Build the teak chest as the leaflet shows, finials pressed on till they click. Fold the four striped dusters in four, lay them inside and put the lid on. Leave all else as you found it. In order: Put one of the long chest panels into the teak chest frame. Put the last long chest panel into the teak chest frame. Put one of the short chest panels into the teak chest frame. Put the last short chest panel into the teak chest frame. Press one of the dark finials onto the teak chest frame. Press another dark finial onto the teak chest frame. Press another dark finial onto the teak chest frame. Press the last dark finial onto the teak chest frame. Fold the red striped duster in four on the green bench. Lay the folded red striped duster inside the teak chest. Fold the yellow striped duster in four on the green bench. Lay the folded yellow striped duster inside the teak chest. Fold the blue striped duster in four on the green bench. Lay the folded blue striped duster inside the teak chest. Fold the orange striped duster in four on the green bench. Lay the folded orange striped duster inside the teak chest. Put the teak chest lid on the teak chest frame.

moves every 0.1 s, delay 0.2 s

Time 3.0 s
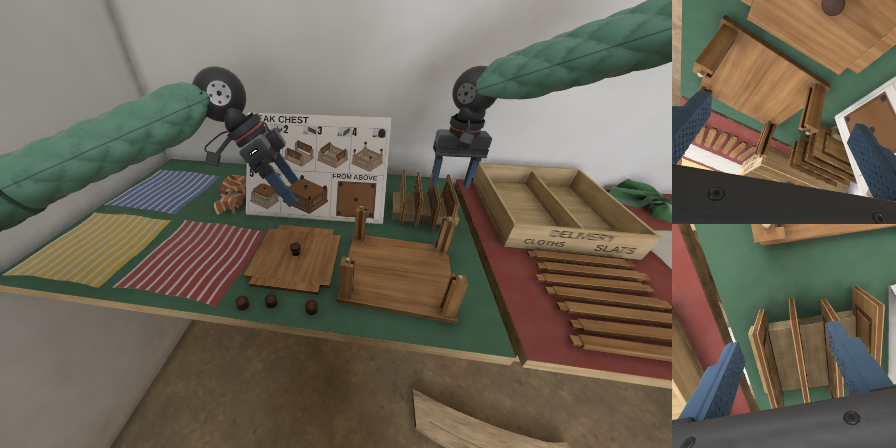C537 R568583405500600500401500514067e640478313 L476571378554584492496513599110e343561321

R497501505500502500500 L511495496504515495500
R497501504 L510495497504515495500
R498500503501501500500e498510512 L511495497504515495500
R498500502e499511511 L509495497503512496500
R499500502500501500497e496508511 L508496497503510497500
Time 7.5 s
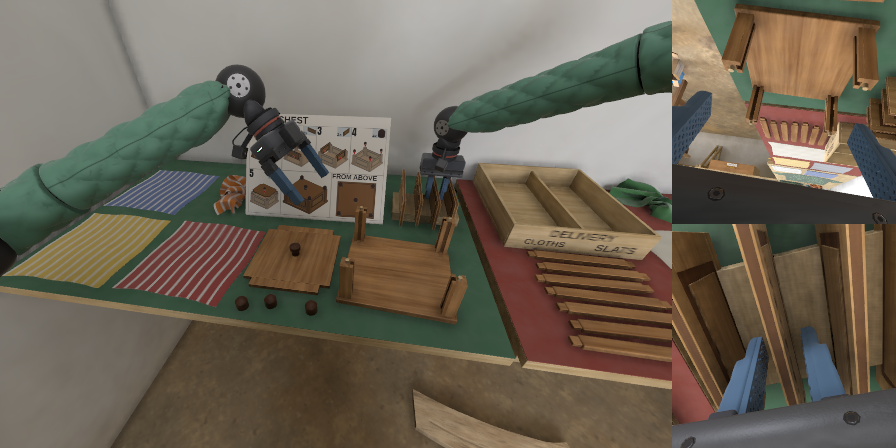C537 R571608430500600500402499518015e631494333 L486568375558578476537500593110e352568327

hold
hold
R499493499
R499488499
R499480499
R500473498
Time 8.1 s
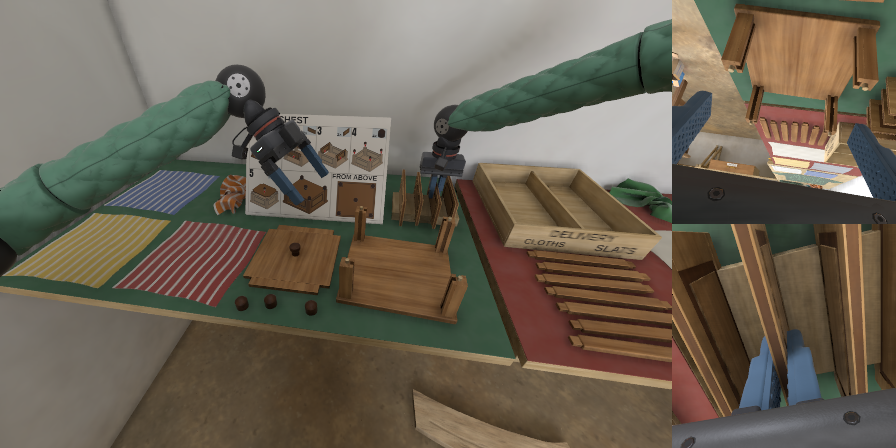C537 R570606431499600500402499518007e631493333 L486568375558578476537500593110e352568327

R500465499
R499459499
R498456499
R498458497499498499500
R496469491500493499500
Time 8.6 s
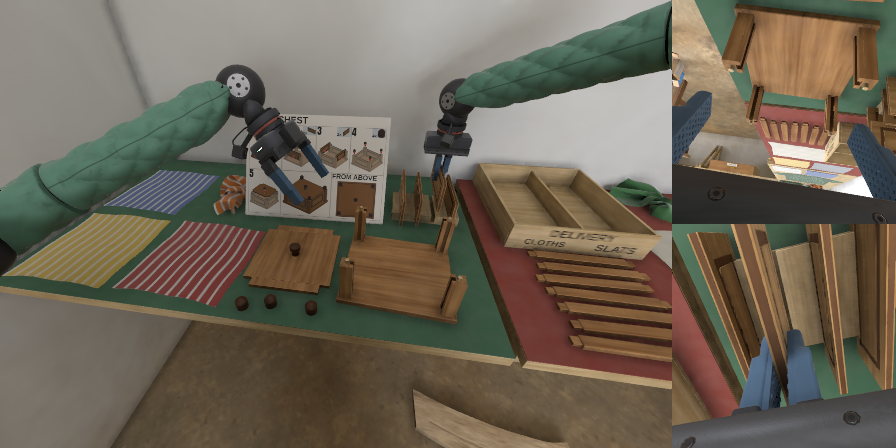C537 R570588430499600501402499518007e632486327 L485568375558578476537500593110e352568327

R493482485500488500500
R491490482500485500500
R490495480500483500500
R490496479500482500500
R490495479499483500500
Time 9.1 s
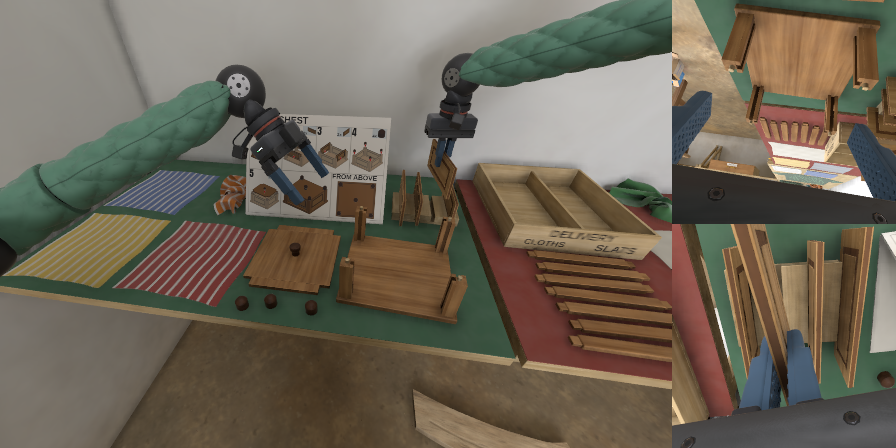C537 R567579423500600501400500495007e635484322 L486568375558578476537500593110e352568327

R490495479499483500500
R490496479500482500500
R490496479500482500500
R490496479500483500500
R490496479500482500500
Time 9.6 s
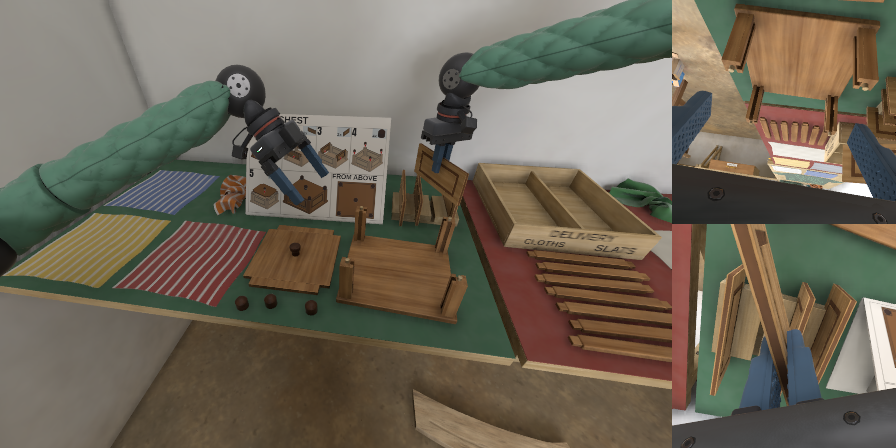C537 R562578413500600500407500463007e640484319 L485568375558578476537500593110e352568327

R490495480500482500500
R489495479500482500500
R490495479500483499500
R490496479499483499500
R490496479499482500500
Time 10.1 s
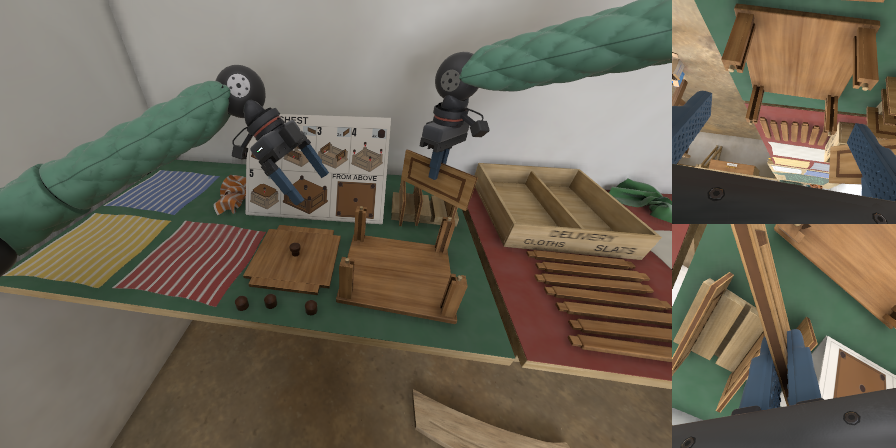C537 R557576402500600500425500434007e643485315 L485568375558578476537500593110e352568327

R490496480500483500500
R491496481500485500500
R491497484500487500500
R491498488500488500500
R490499492500490500500
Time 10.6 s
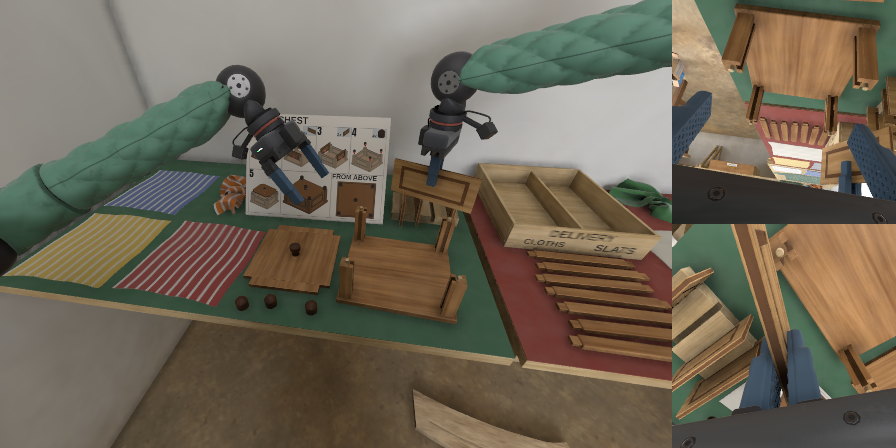C537 R552575392501600500448500415007e645485314 L485568375558578476537500593110e352568327

R488500494499492500500
R487502496500492500500
R486503497500492500500
R486503498500492500500
R486502498500492500500
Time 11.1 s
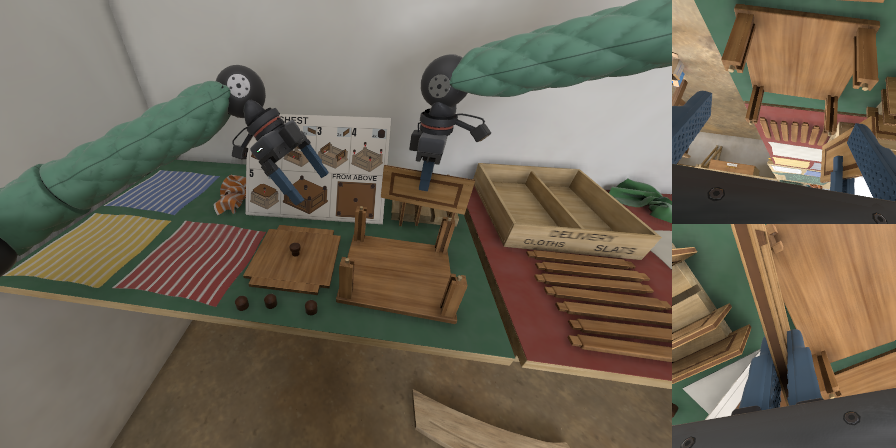C537 R546577390501600500463500407007e643485316 L485568375558578476537500593110e352568327

R486503498500493501500
R486503497500493501500
R489502498500494500500
R492500498501496500500
hold
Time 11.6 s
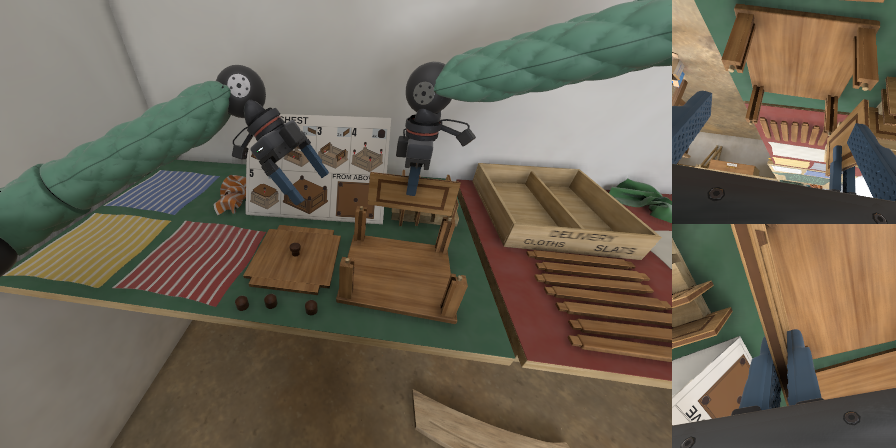C537 R539579389500600499476499403007e638485321 L486568375558578476537500593110e352568327

R499498499500499500500
hold
hold
R498501498
R498504498
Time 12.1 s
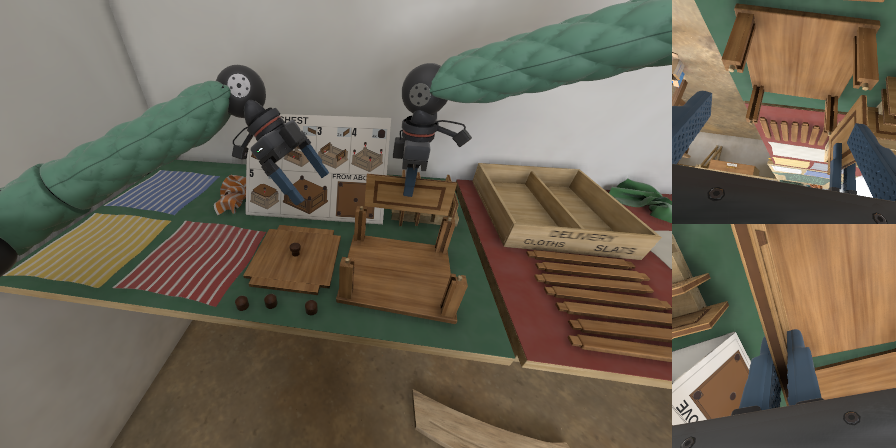C537 R538579389500600500478500402007e638485321 L486568375558578476537500593110e352568327

R499505499
R500505499
Re496506508
hold
hold
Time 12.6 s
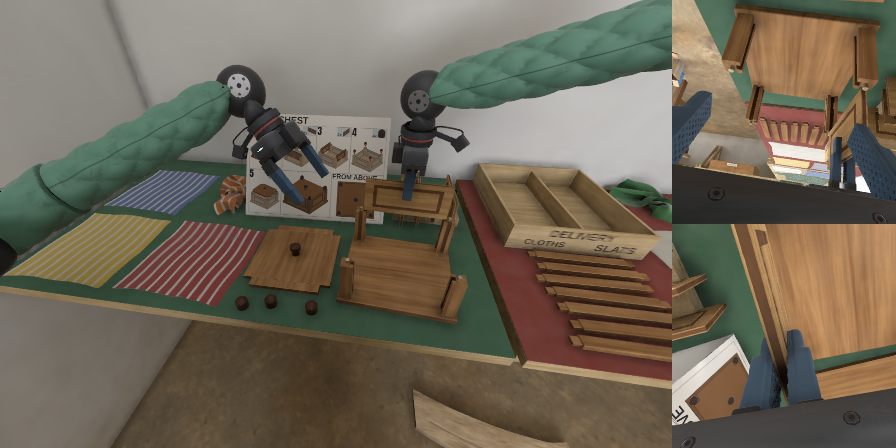C537 R538582389500600500478500402007e638486322 L486568375558578476537500593110e352568327

R499499498500501500500
R499500498
R499501499
R499502499
hold
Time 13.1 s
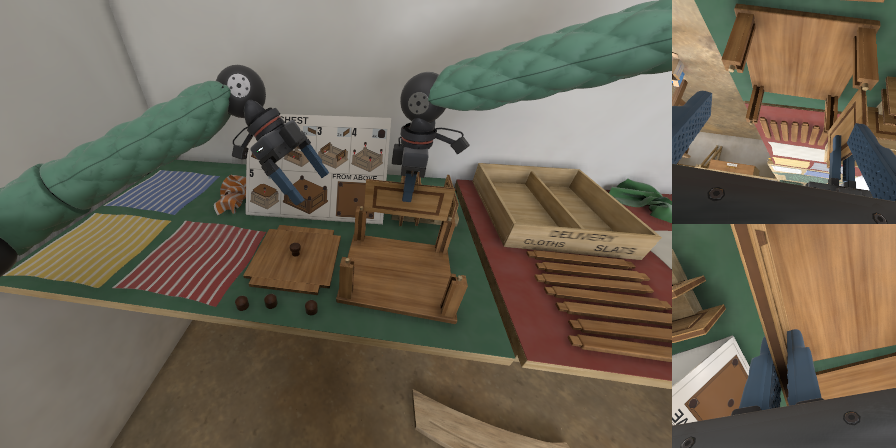C537 R538583389500600500477500403007e638486322 L486568375558578476537500593110e352568327

hold
hold
R499502498
R499507498
R499513499
R500517499
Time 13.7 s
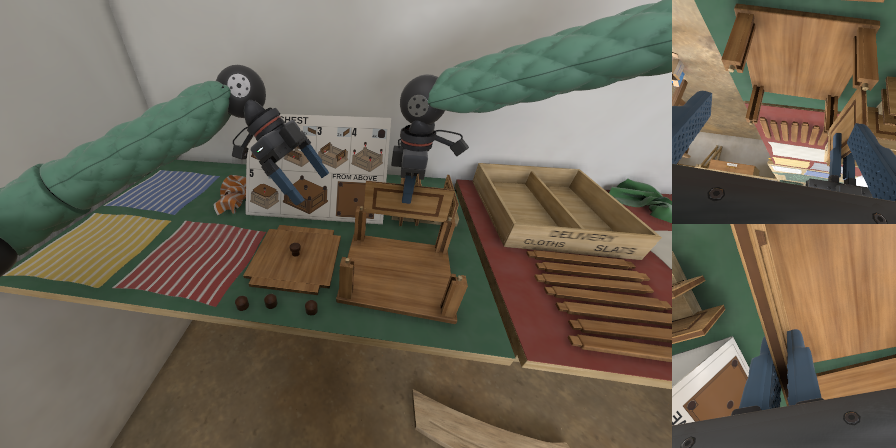C537 R538585389500600500478500402007e637487323 L486568375558578476537500593110e352568327

R500520499
R500521498
R499521498e494513514
R499521499e494514514
R500520499e493512513
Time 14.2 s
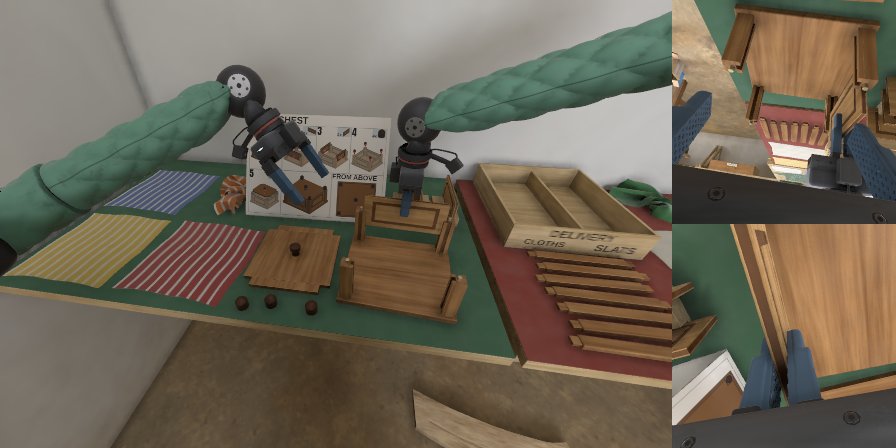C537 R538596389500600500477500403007e636491327 L486568375558578476537500593110e352568327

R500515499e493510512
R500511498e494508510
R499507498e494506509
R499504499e494506508
R499503499e494506508
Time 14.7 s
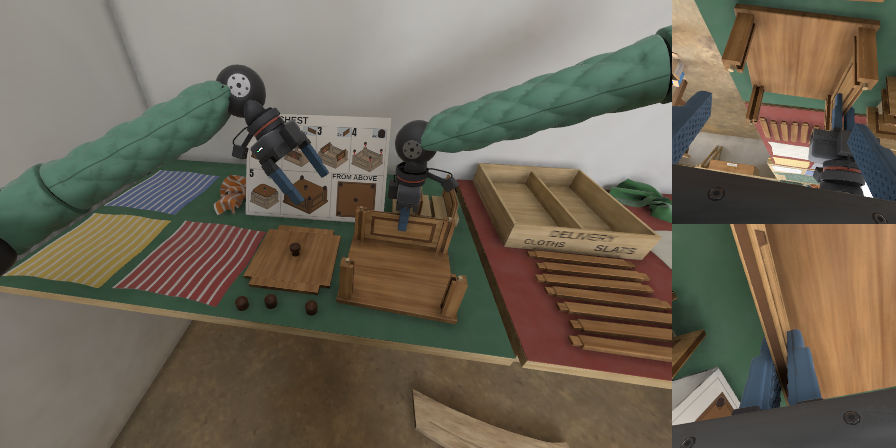C537 R538605389500600500477500403007e636494330 L486568375558578476537500593110e352568327

Re495505507
hold
hold
hold
R500500499500500499521
hold
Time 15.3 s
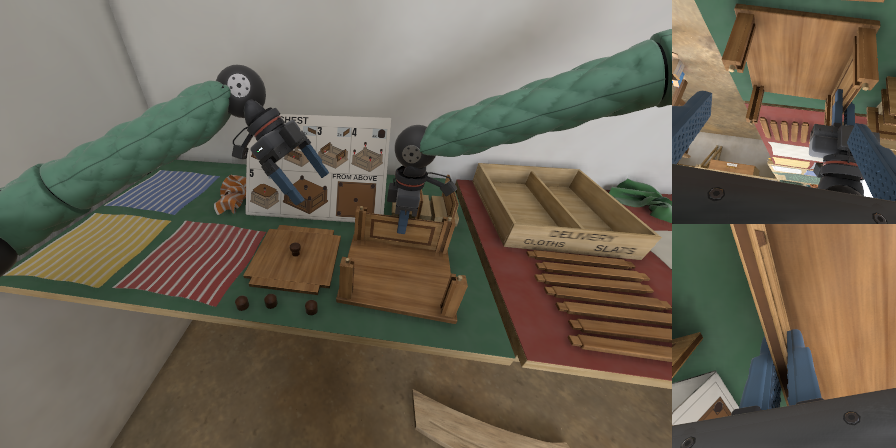C537 R538606389500600500477500403007e635495330 L486568375558578476537500593110e352568327

hold
hold
R499499498
hold
hold
hold
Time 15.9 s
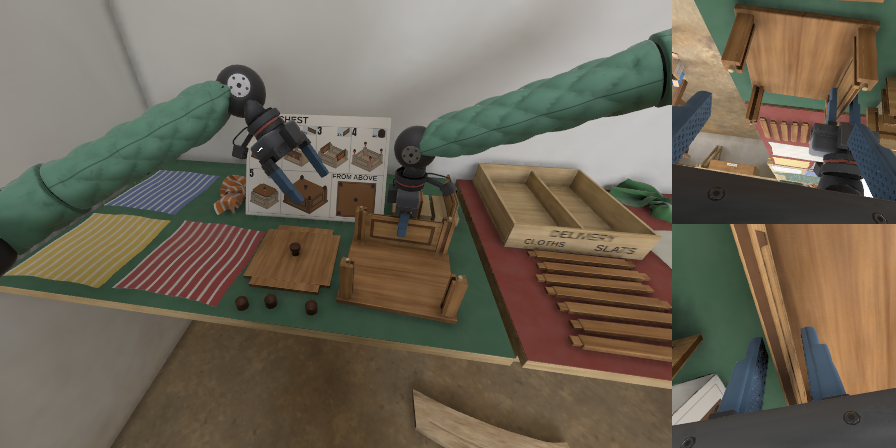C537 R538607389500600500477500403028e635494330 L486568375558578476537500593110e352568327

hold
R499494499
R499489499
R500481499
R500474499
R499466499
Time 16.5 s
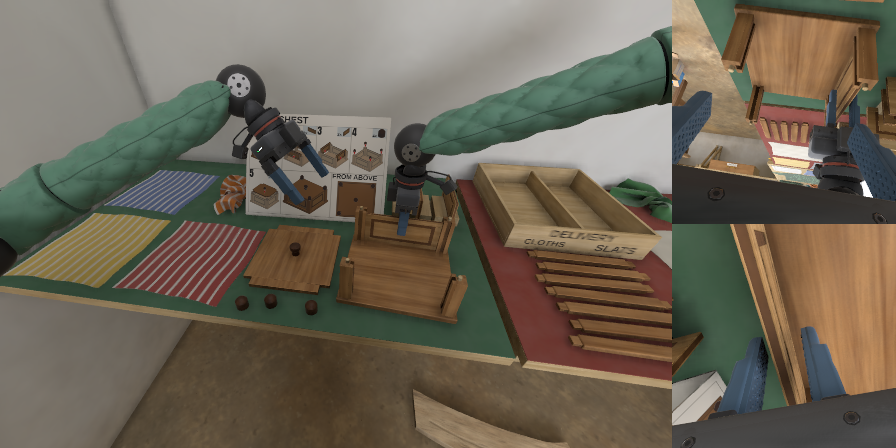C537 R538604389501600500477500403028e636493329 L486568375558578476537500593110e352568327

R499463499500501500500
R500469503500505500500
R501480507500510500500e496498502
R501490510500514500500
R502497511500517500500
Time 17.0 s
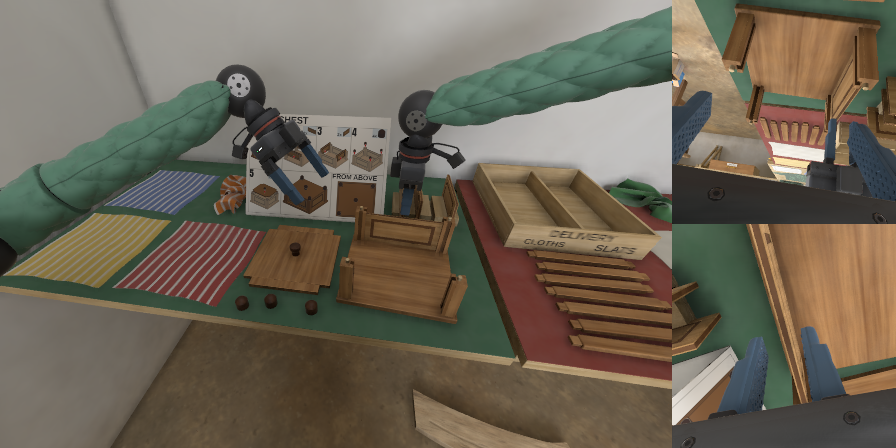C537 R539588390500600500472500404028e637487324 L486567375558578476537500593110e352568328

R502500511500517500500
R502499511500517500500
R502499511500518499500
R502499511501518499500
R502500512501517500500
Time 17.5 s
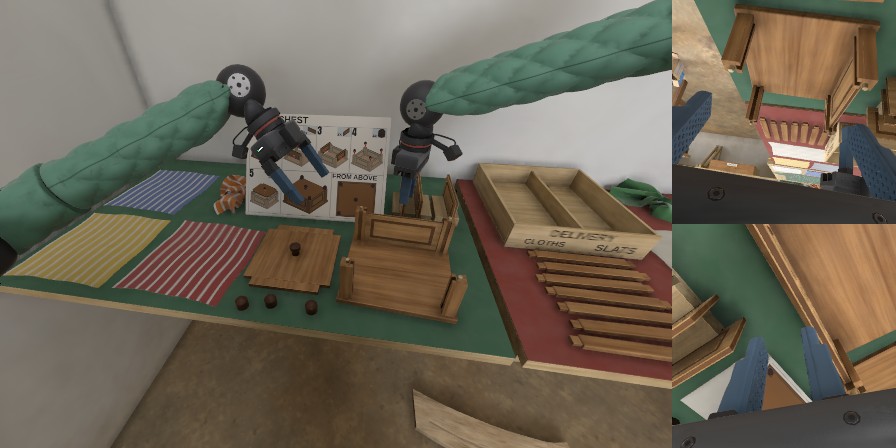C537 R540587397500600499444499417028e633485325 L486567375558578476537500593110e352568327

R502500511500517500500
R503500511500517500500
R502499511501518500500
R502499512501518500500
R502499511500517500500
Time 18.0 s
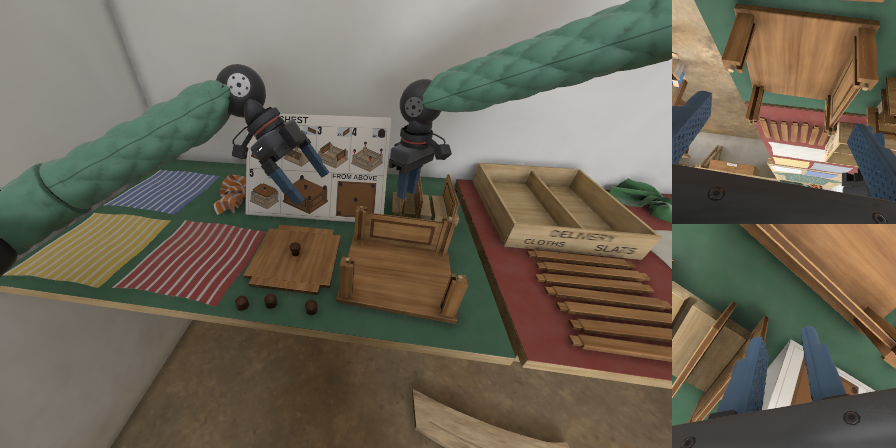C537 R542588403500600500420500440028e630483327 L486567375558578476537500593110e352568327

R502500511500517500500e490505512
R502499512501517500500e495512513
R502500512501518500500e499518514
R503500511500517500500e495514513
R503499511500517500500
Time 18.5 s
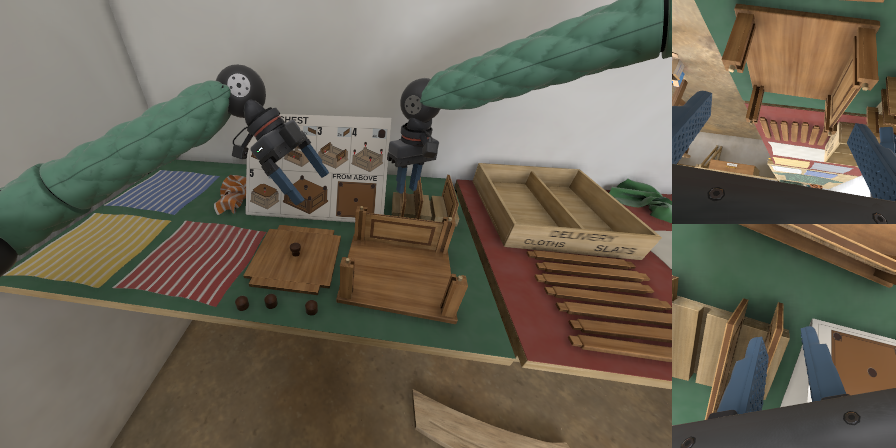C537 R543589411500600500405500470028e629485330 L486568375558578476537500593110e352568327

R502499511500517500500
R501499510500517500500
R502500511501517500500
R502501510501514500500
R501503507500511500500e495513513
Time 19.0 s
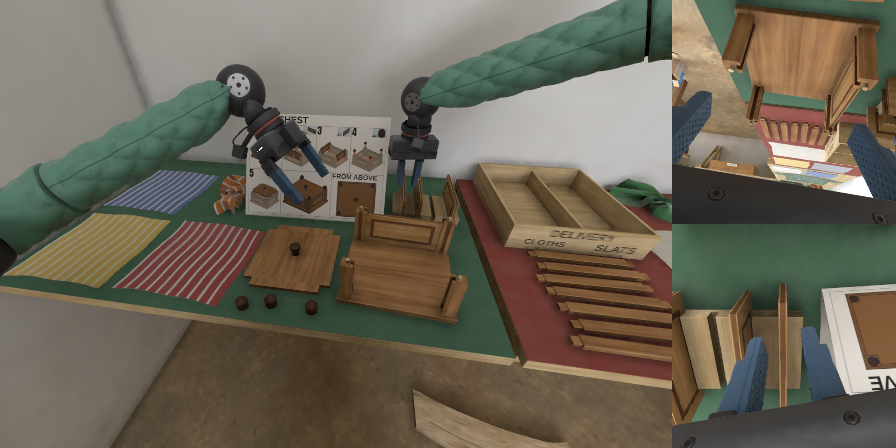C537 R545589417500600500400500503028e625485332 L486567375558578476537500593110e352568327

R500508504500508500500e502523514
R501513502500505500500e499521514
R501519500e495516513
R499521499e493514513
R499523498e493515514
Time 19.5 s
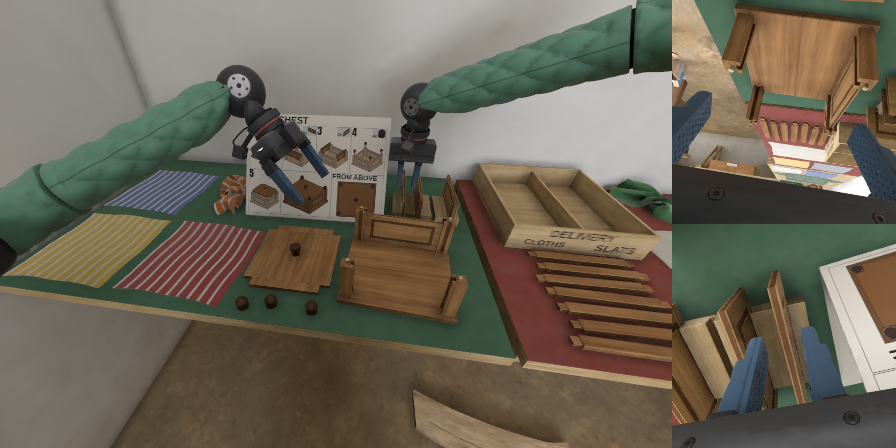C537 R545595421500600500402500519028e626491335 L486568375558578476537500593110e352568327

R499520499e493514513
R499515499e492512512
R500510499e493510510
R500503499e494508508
Re495507507
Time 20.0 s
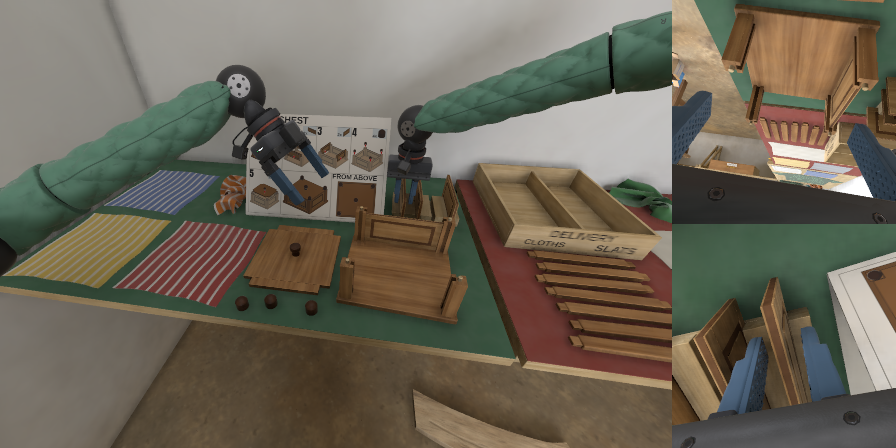C537 R545606420500600500402500519028e625495338 L486568375558578476537500593110e352568327

hold
hold
R499499499500500500472
hold
hold
hold
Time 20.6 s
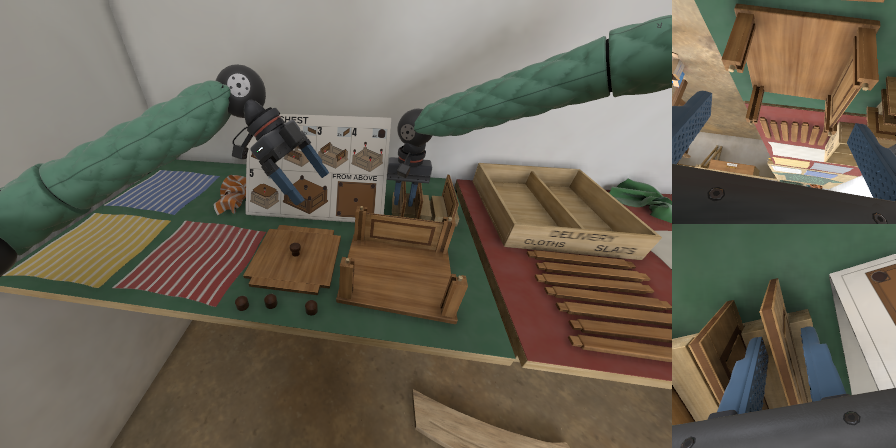C537 R545607421500600500402500519028e625495338 L486568375558578476537500593110e352568327

hold
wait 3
R500493499
R500488499
R499480499
R499474498
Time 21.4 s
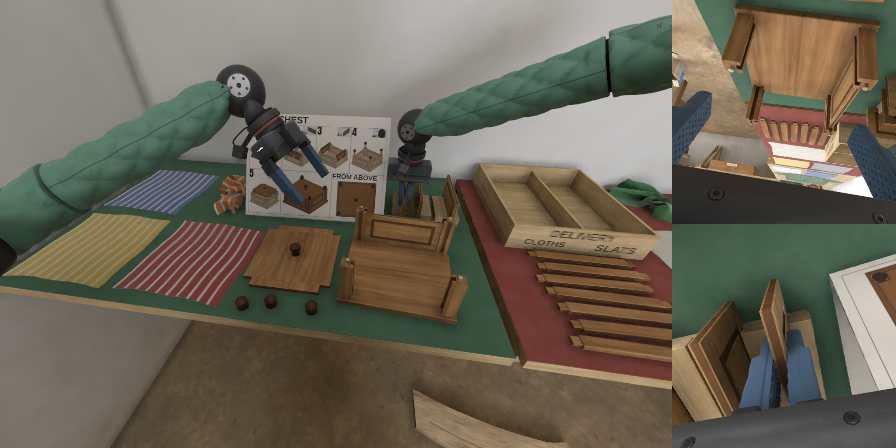C537 R545606420500600500402500519007e625495338 L486568375558578476537500593110e352568327

R499466498
R499460498
R499455499501500499500
R499456497
R501463487500497500500
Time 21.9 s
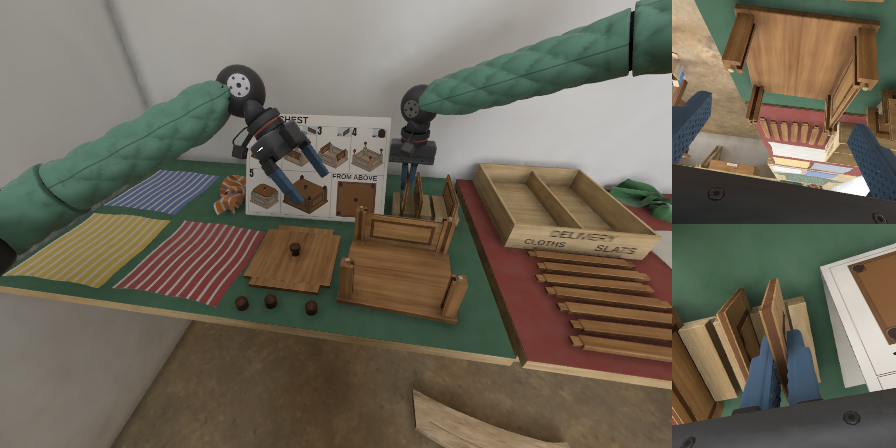C537 R545589420500600500402500519007e627487332 L486568375558578476537500593110e352568327

R503475474500493500500
R505485461500490500500e518500485
R506491452500488500500e522503483
R507494450500487500500e523504482
R506495450500487499500e522505482
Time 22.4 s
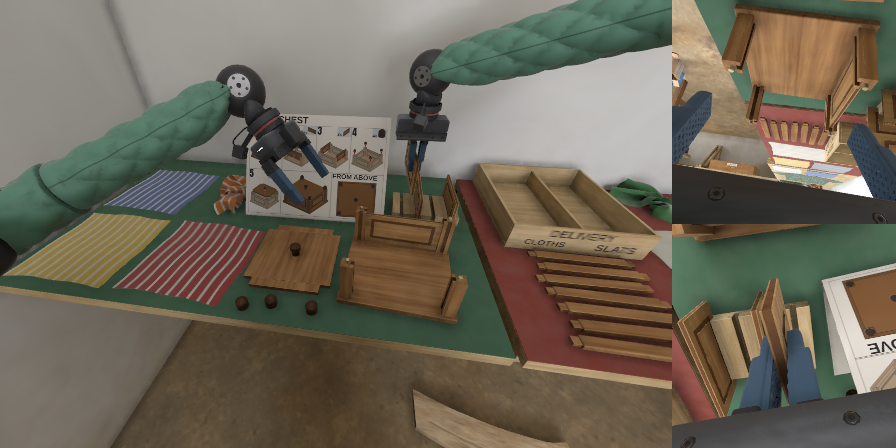C537 R547575408500600501400500507007e637483321 L486568375558578476537500593110e352568327

R505496452499487499500
R503496458499486500500
R499497466500484500500
R496499472500483499500
R495499476499483499500
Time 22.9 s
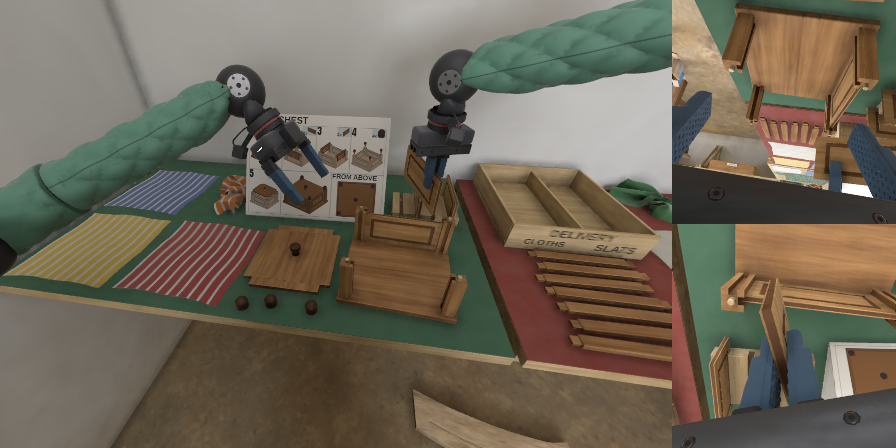C537 R550574385500600501401500484007e647485311 L485568375558578476537500593110e352568327

R495500476499483500500
R495499476500482500500
R496499476500482500500e505508501
R495499476500483500500e505508502
R495499476500483500500e504507501
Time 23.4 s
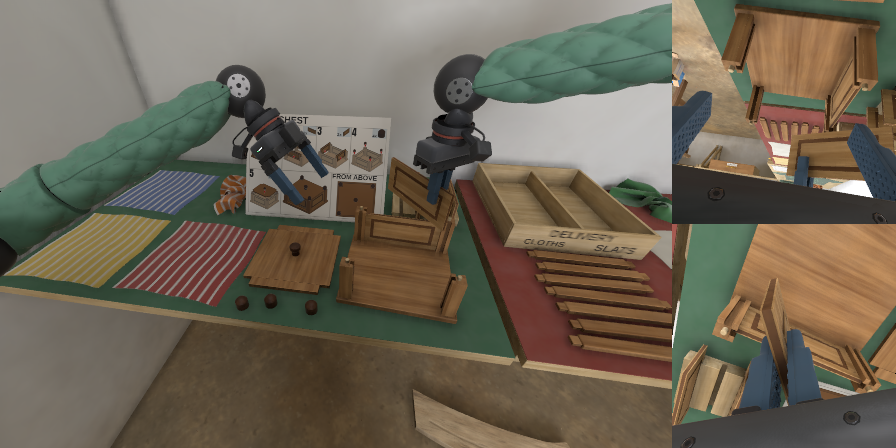C537 R548574371501600501413501450007e653487306 L485568375558578476537500593110e352568327

R495499477500483500500
R495499476500483500500
R495499476500483500500
R495499477500483500500
R495499476499482500500
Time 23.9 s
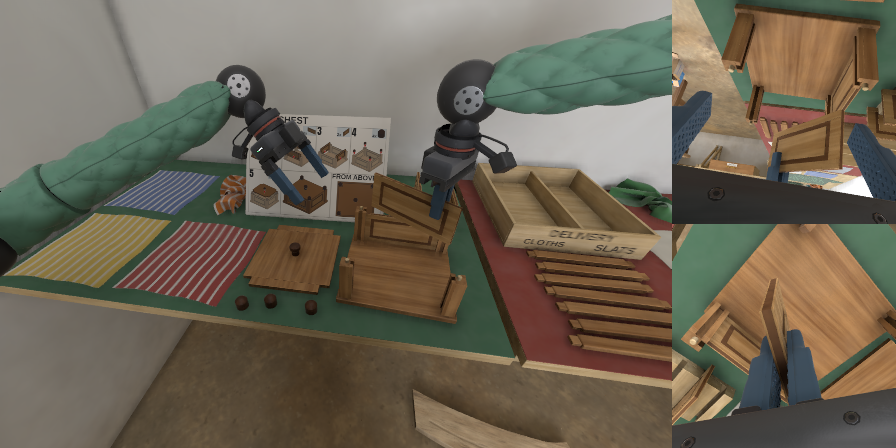C537 R545575359500600501432501427007e655490304 L485568375558578476537500593110e352568327

R495499476499482500500
R495499477500484500500e502506503
R495499477500484500500
R496499480500486500500
R497499484500488500500
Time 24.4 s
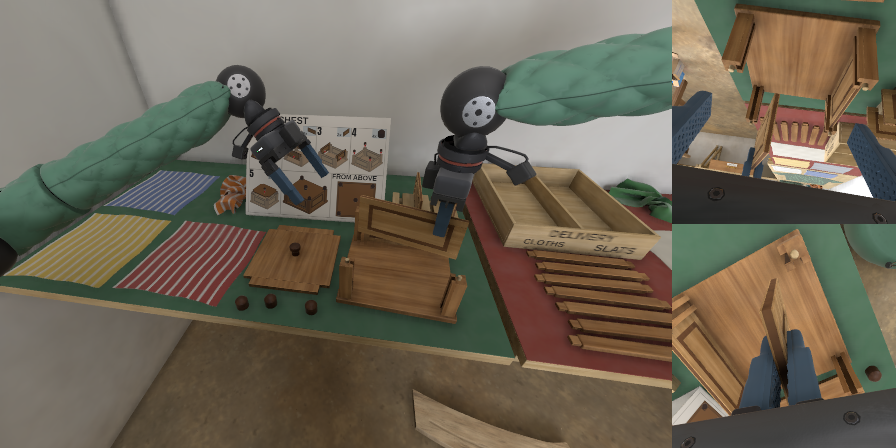C537 R543575346500600501462501408007e658492302 L485568376558578476537500593110e352568328

R497502489500492500500
R498505493500495500500
R499508496
R499508498
R499504498
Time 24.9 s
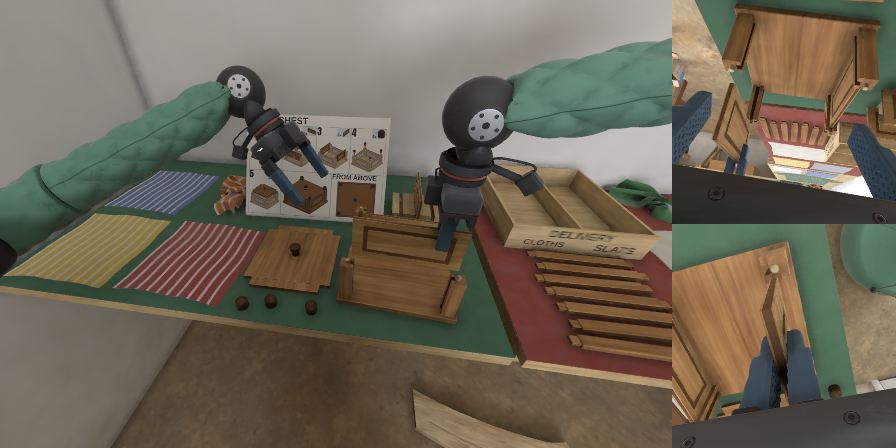C537 R542577340501600501478501402007e658493303 L485568376558578476537500593110e352568328

hold
hold
R499498499
hold
R499500500
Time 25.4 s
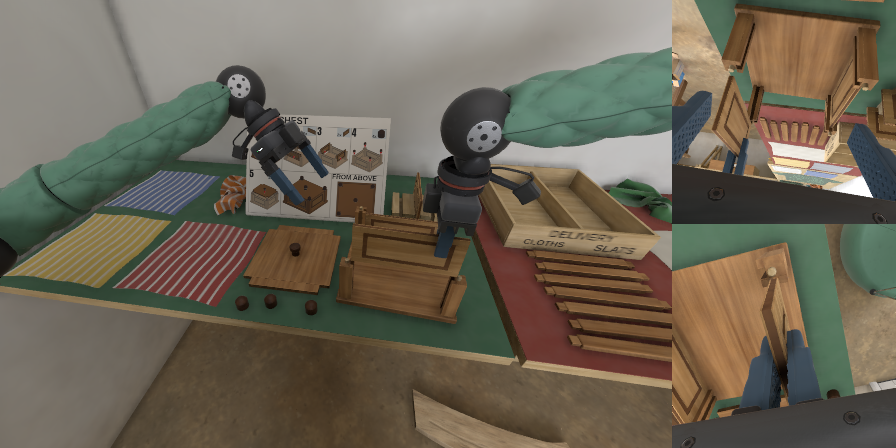C537 R542579340500600501478501402007e658493303 L485568376558578476537500593110e352568328

R498501500499500501500
R498502500
R499503499
R499502499
hold
hold
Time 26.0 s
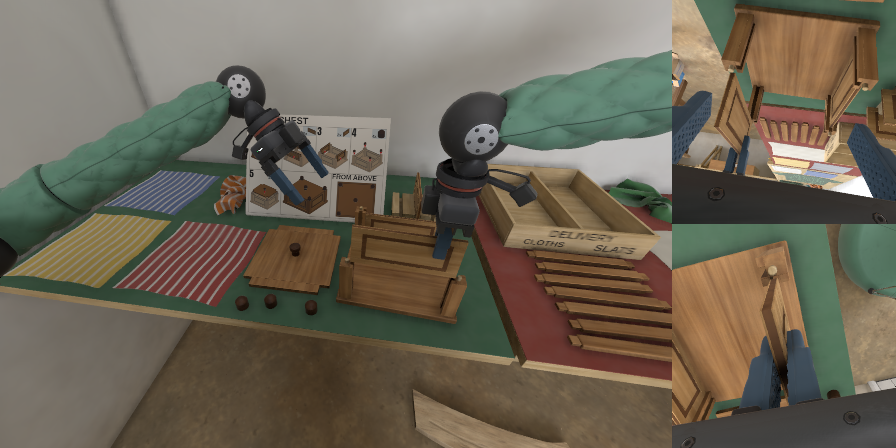C537 R542581340500600500478500402007e658494304 L485568376558578476537500593110e352568328

R499499498
R499500498
hold
hold
hold
R500499499
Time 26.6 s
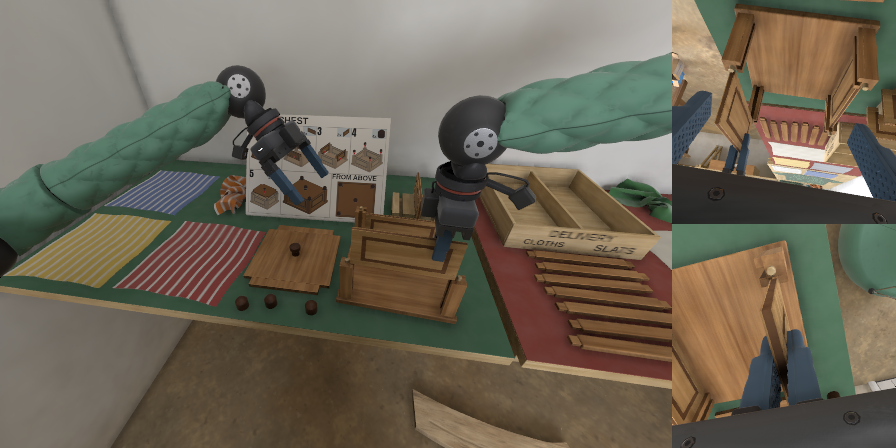C537 R542582340500600500478500402007e658494304 L485568376558578476537500593110e352568328

R500500499
R499501498
R499502498
R499502499e497505507
hold
R500500499
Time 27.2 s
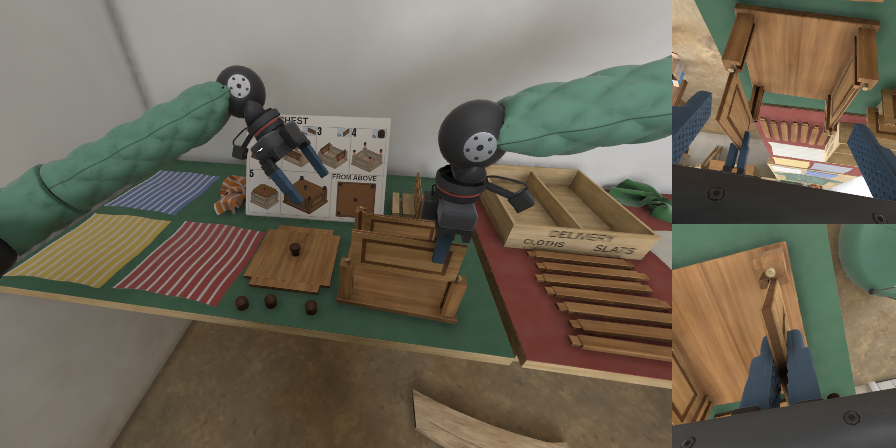C537 R542583340500600500478500402007e658495305 L485568376558578476537500593110e352568328

hold
hold
hold
R499501499
R499506499
R499512499
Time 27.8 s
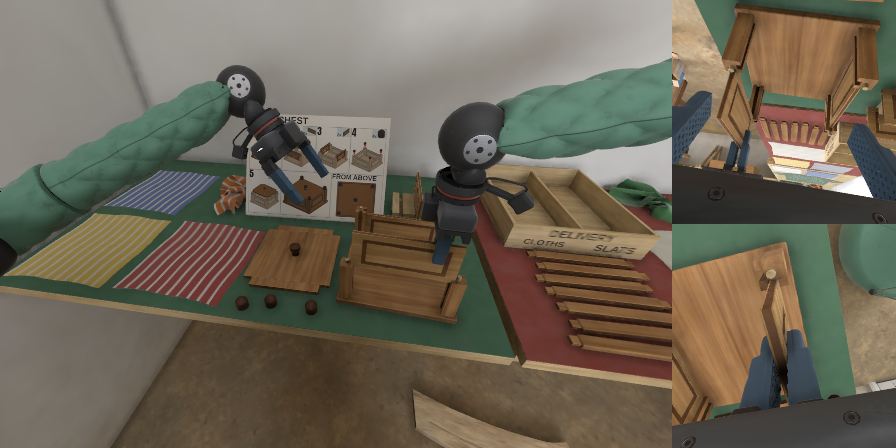C537 R542584340500600500478500402007e658495305 L485568376558578476537500593110e352568328

R499517499
R499519499
R499520499e494509514
R499521499e494509514
R499521499e494509514
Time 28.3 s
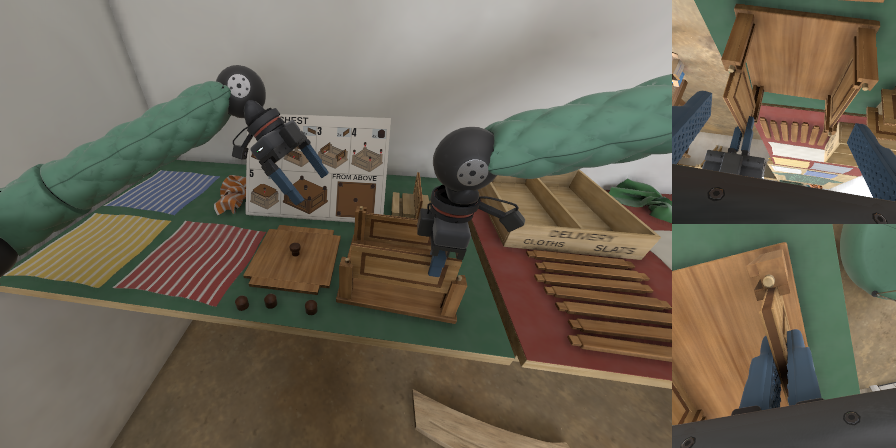C537 R542594340500600499478499402007e657498309 L485568376558578476537500593110e352568328

R499517499e494508512
R499514499e495507511
R500510499e496505508
R500507499e496504507
R499504499e496504507
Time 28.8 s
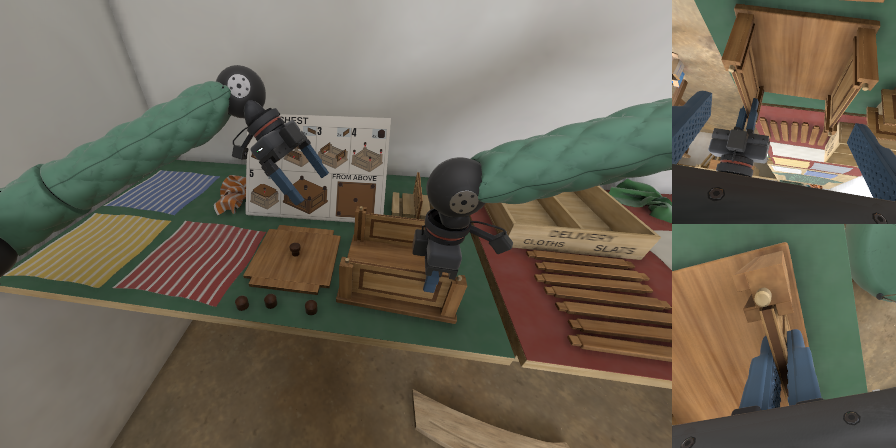C537 R542604340500600500478499402007e655501313 L485568375558578476537500593110e352568328

R499503499e496503506
Re498502504
hold
hold
R499500499500500500521
hold
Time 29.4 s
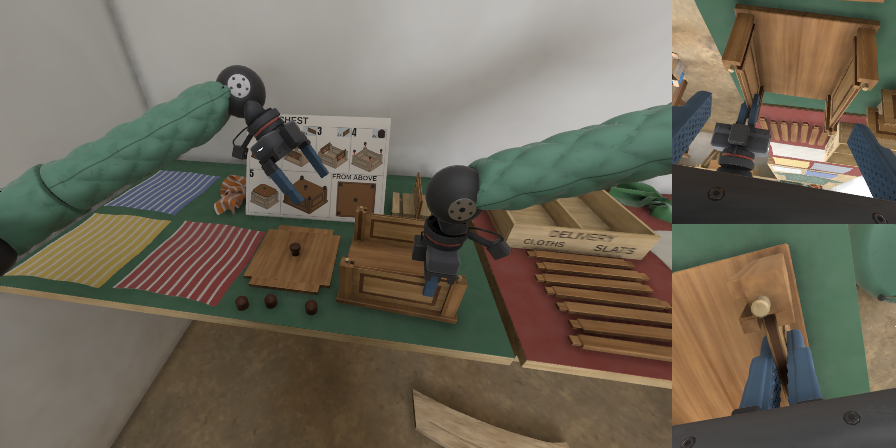C537 R542606340500600500478500403007e655502314 L485568376558578476537500593110e352568328

hold
hold
hold
hold
hold
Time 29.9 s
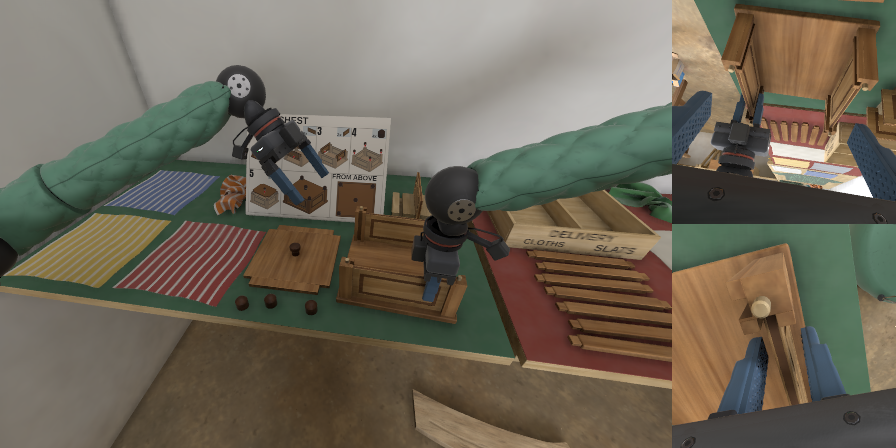C537 R542606340500600499478499403028e655502314 L485568375558578476537500593110e352568328

hold
R499494499
R499489499
R499482499
R500476498
R500468498e503493491
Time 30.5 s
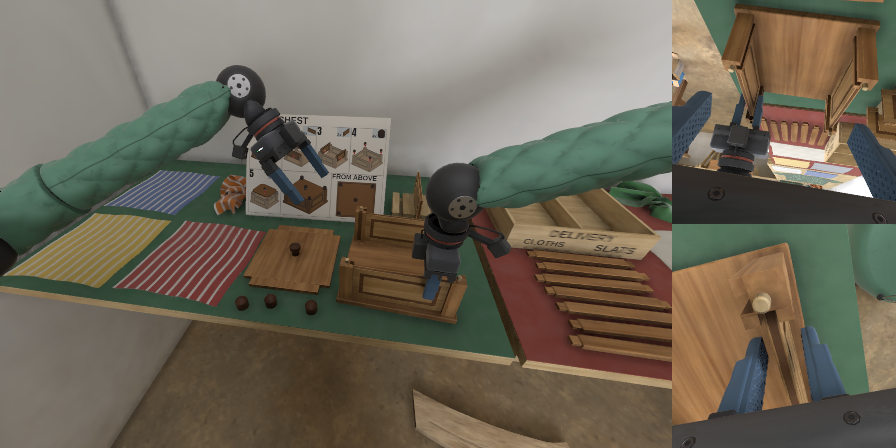C537 R542603340500600499478499402028e655500312 L485568375558578476537500593110e352568327

R499464500e503493491
R500468508500504500500e500492494
R502476516500508500500e498494498
R504487525500512499500e496497504
R505496532500516499500
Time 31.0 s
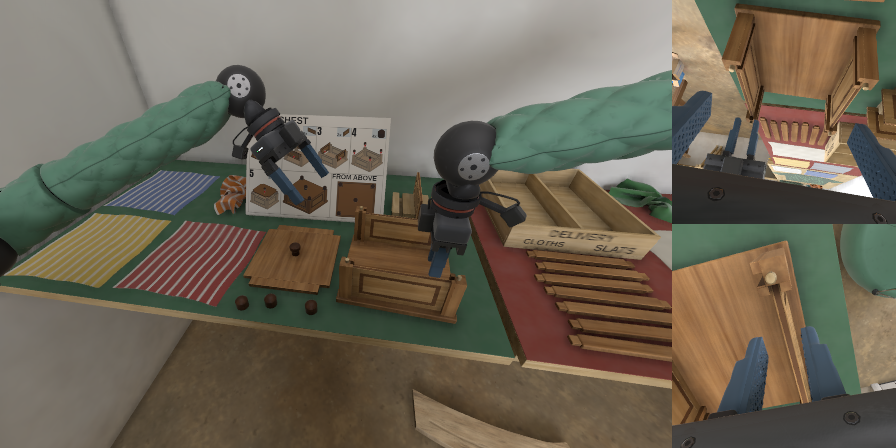C537 R542587343500600500474500404028e658496306 L485568376558578476537500593110e352568328

R506500535500517500500
R506500535501517500500
R506500534501517500500
R506499535501517500500e490500514
R506500535501517500500e489501515
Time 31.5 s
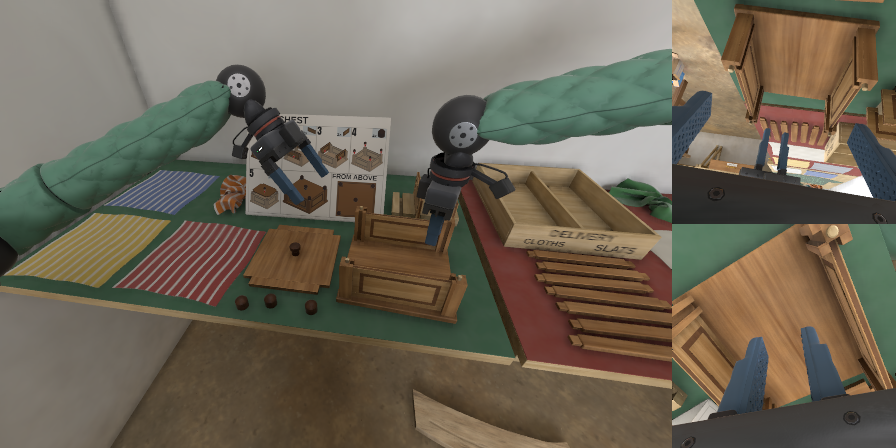C537 R545586360500600500447500415028e655494309 L485568375558578476537501593110e352568327

R506500534501517500500e487499515
R506500535500517500500e486499516
R506499534500516499500e486499517
R506499535501517499500e485499517
R505499535501518500500
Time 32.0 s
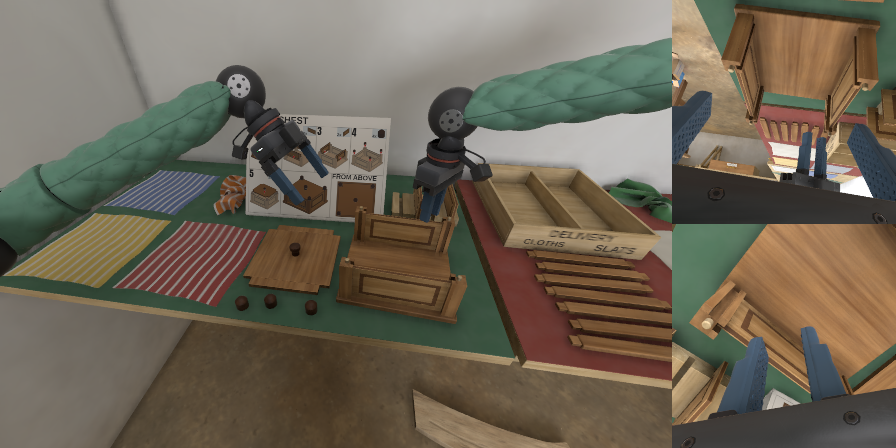C537 R549587380500600499423499436028e650494315 L485568375558578476537500593110e352568327

R505500535501517500500
R506499534501516500500
R506499535501517500500
R506500534501517500500
R506500534500517500500e482504521
